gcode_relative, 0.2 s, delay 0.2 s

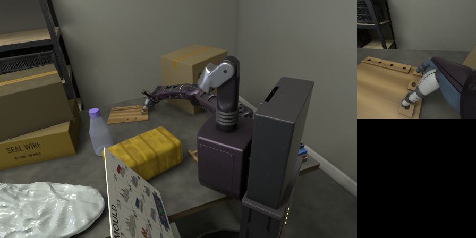R 741 -372 24, 50 35 -79, 56 -83 -2, 53, tips 13 -7 104, 13 79 106, 5 37 61, -8 34 54, -18 33 49. Base. Camera -204 602 741, 50 -70 -52, -84 -55 -7

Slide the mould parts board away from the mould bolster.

G91 G1 X-0.9 Y0.2 Z0.5 A0.0 B0.0 C0.0 S50.7
M100 (base) -1.0 0.4 0.0
